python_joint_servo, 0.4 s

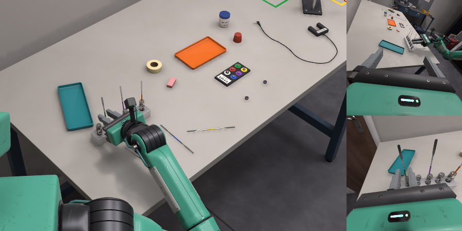R joints 10 42 -10 122 -125 44 -10, 607 -239 89, 78 55 -30, 59 -80 7, 19. L joints 45 43 -29 108 -76 58 -24, 606 130 226, 26 -93 -27, -93 -31 17, 110. Torso joints 585. Camera -580 -295 1275, 70 -8 -71, -8 -100 3
right.servo_j([0.183, 0.731, -0.178, 2.126, -2.189, 0.764, -0.167])
right.gripper.move(0.019)
left.servo_j([0.785, 0.750, -0.503, 1.892, -1.332, 1.004, -0.420])
left.gripper.move(0.110)
torso.move(0.585)

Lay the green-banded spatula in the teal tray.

right.servo_j([0.183, 0.732, -0.177, 2.126, -2.189, 0.766, -0.165])
right.gripper.move(0.000)
left.servo_j([0.786, 0.750, -0.503, 1.891, -1.332, 1.005, -0.419])
